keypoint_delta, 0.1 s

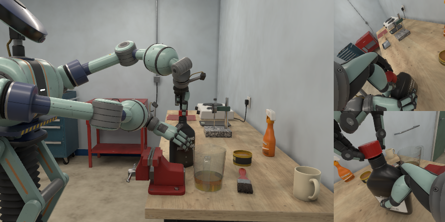R 71 325 1157, 61 65 45, 59 0 -81, 67, tips 15 5 124, 21 88 125, 4 88 126, -12 89 122. L 73 198 1158, 0 100 1, -2 1 -100, 30, tips 15 -23 124, 24 -67 125, 7 -69 125, -10 -43 55. Camera 439, 0 16 99, 100 0 0

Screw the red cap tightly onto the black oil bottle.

R500500500503501497498501504t500500500i500500500m500501500r500500500 L498502500501500514500501484t505461484i497520493m499519493r500501500
